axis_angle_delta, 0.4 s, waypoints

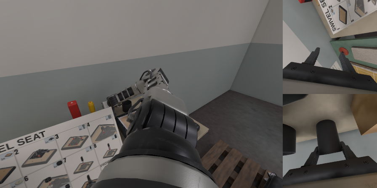R 415 -704 816, 55 -56 -62, 71 70 0, 66. L 510 -87 1128, 58 -46 -68, 6 85 -53, 64. Base. Head -80 29. Camera 56 -89 1283, 16 -86 -49, -98 -18 0

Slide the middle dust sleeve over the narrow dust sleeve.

right position: -1.1 0.1 6.2; rotation: 0.29 0.09 -0.95 10.3; gripper: 5.6
left rotation: -0.09 0.95 0.29 0.1
base: 0.0 0.0 0.0
